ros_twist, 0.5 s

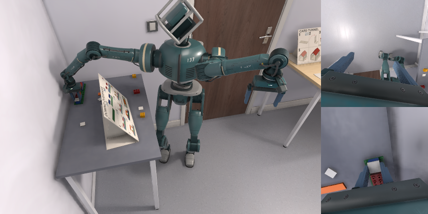R 183 -735 46, -1 0 -100, 38 -93 -1, 31. L 424 391 377, 0 0 -100, 0 -100 0, 110. Base. Camera 1144 105 947, -72 -16 -67, -20 98 -3

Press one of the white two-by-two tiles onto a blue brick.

right_twist: {linear: {x: -0.003, y: -0.001, z: -0.026}, angular: {x: 0.00, y: 0.00, z: 0.00}}
right_gripper: {position: 0.000}
left_twist: {linear: {x: 0.000, y: 0.000, z: 0.000}, angular: {x: 0.00, y: 0.00, z: 0.00}}
left_gripper: {position: 0.110}
cmd_vel: {linear: {x: 0.000, y: 0.000}, angular: {z: 0.000}}
